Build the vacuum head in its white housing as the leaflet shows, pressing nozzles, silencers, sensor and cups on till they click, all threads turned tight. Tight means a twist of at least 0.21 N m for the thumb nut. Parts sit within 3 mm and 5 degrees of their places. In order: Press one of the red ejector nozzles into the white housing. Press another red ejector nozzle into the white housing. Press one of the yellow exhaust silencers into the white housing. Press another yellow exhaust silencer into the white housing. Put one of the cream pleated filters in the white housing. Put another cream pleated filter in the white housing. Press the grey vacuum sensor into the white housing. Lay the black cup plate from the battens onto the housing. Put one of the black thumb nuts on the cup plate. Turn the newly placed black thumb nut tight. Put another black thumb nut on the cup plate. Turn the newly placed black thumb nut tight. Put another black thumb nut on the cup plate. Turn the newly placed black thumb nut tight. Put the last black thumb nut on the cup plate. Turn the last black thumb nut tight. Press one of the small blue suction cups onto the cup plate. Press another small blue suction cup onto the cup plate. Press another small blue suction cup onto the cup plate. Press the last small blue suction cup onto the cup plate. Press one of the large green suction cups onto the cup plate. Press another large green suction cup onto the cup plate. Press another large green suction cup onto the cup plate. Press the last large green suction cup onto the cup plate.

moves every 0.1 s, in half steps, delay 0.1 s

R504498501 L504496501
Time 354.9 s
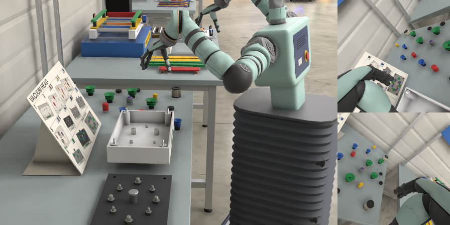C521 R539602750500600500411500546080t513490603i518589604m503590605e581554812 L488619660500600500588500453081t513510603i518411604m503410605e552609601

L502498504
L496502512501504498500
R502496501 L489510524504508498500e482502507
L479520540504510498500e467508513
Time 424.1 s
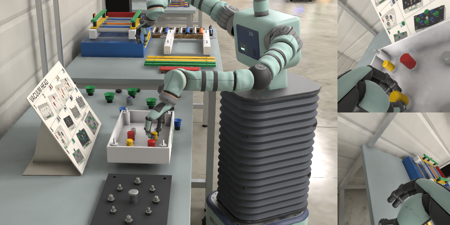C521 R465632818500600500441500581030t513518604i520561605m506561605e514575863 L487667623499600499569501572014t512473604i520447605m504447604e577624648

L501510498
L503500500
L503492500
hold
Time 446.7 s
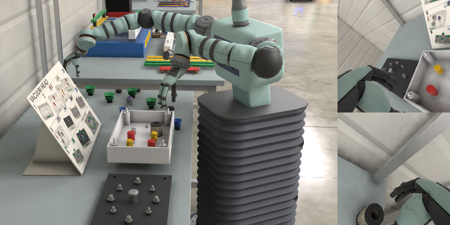C521 R382664791500600500412500547059t513503604i520575606m506575605e473600801 L499632609500600500547500588053t513494605i520428605m506428606e571592586

hold
R503510500
R501524498t500504500i500498500m500497500
R498542499t500507500i500493500m500492500
R497556498i500490500m500495500
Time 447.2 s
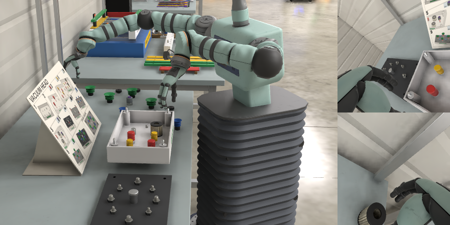C521 R382668791500600500412500547056t513505604i520574606m506574605e472604800 L499632609500600500547500588053t513494605i520428605m506428606e571592586

R498548499t500506500i500496500m500495500
R500532500t500501500m500498500
R503514500t501511499i500496499m500494499
Rt500501500i500497500m500498500
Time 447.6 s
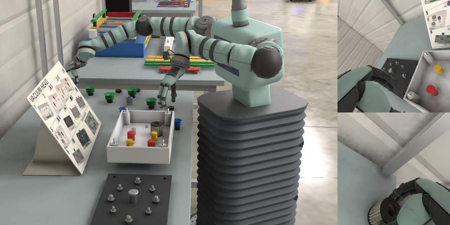C521 R381678791500600499412500547044t513511604i520568606m506568605e471609797 L499632609500600500547500588053t513494605i520428605m506428606e571592586

Rt500509499i500495499m500496499
Rt501517497i499491499m499491498
Rt501522495i499490498m499489497
Rt501517497i499492499m500492498
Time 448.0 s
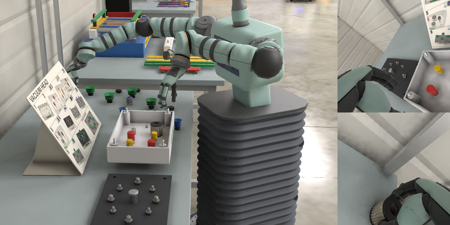C521 R381678791500600500412500547037t513515604i520564605m505565605e471609797 L499632609500600500547500588053t513494605i520428605m506428606e571592586

R504494498t501511498i499494499m500494499
R510492490500498500500t501507500i500496500m500495500 L503496500500504500500
R516488479500496500500t500505500i500497500m500496500 L503496500500508500500
R526478460500492500500t500504500i500498500m500497500 L503498502500514500500
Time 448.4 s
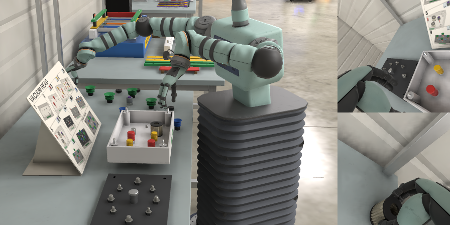C521 R382678790500600500411500546037t513515604i520564605m505565605e471607798 L499632609500600500549500587053t513494605i520428605m506428606e572593586

R538470438500486500500t500503500i500499500m500498500 L503496502500522500500
R547464425500484500500 L504496501500530500500
R551462418498482499500t500502500m500499500 L504496501500534500500
R551462413498480499500i499500500 L504498501500534503500
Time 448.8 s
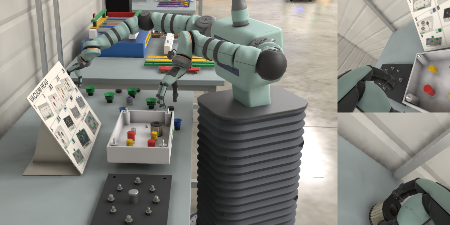C521 R390672776499600500407499537039t513514605i520565605m505565606e474599802 L499632610501600500565500576053t513494605i520428605m506428606e577594585

R551462413500478497500 L504498501500532503500
R551460413501478498500t500502500 L503498500500530500500
R551460413500480500500 L502496501500526500500
R551462413498480499500 L502496501500518500500
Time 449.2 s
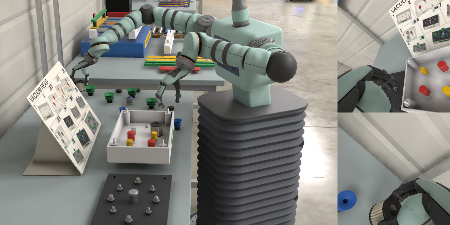C521 R401664757499600500402499522039t513513605i520565605m505565606e474594802 L499632610500600500581500559053t513494605i520428605m506428606e583595584

R551462413498480499500 L504496501500510500500
R551462413500480497500t500501500
R553462415500480497500 L502498501
R551462413498478499500
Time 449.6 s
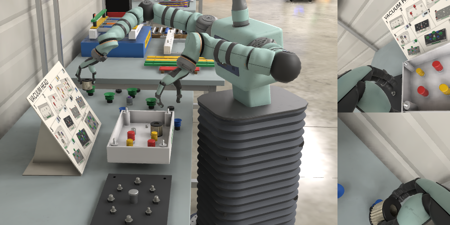C521 R412656738500600500400500507039t513513605i519565605m505565606e473589797 L500632610500600500585500553053t513494605i520428605m506428606e584595584

R550462415500478500500
R550462415500480500500
R551462418498480499500e488478453
R552462416498480499500
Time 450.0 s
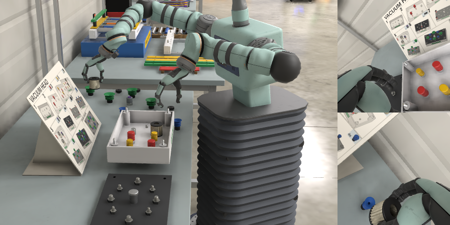C521 R423648719500600500400500491040t513513605i519565605m505565606e471585789 L499632610500600500585500553053t513494605i520428605m506428606e584595584

R550462415500480500500
R552464416500480500500
R551462418498480499500
R549462417498478499500
